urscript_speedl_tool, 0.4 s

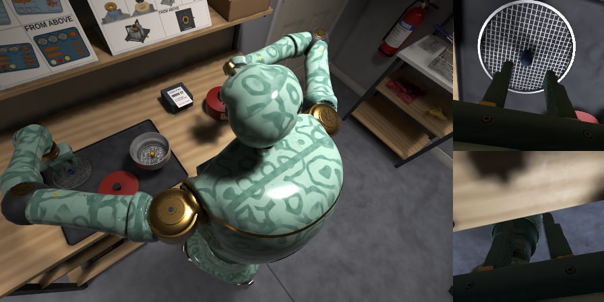R 102 686 581, 1 100 0, 81 0 59, 36. L -516 841 373, 1 100 1, 81 -1 59, 40. Base. Camera 900, 10 86 50, 99 -11 0

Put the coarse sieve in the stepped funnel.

speedl(in_tool([0.000, 0.000, 0.000, 0.00, 0.00, 0.00]), a=5) # right
rq_move(172) # right
speedl(in_tool([0.018, -0.008, 0.076, 0.00, 0.00, 0.00]), a=5) # left
rq_move(163) # left
set_base([0.000, 0.000, 0.000])
